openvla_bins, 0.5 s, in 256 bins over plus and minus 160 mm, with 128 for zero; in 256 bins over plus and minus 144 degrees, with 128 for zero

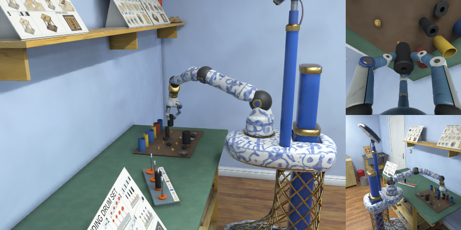R -16 15 2260, -11 90 42, -99 -7 -12, 33, tips 0 -25 146, 22 12 146, -20 12 145. Base. Camera 772, -3 -96 -28

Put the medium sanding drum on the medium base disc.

119 116 36 128 128 128 32 128 128 128 128 128 128 128 128 128 128 128 128
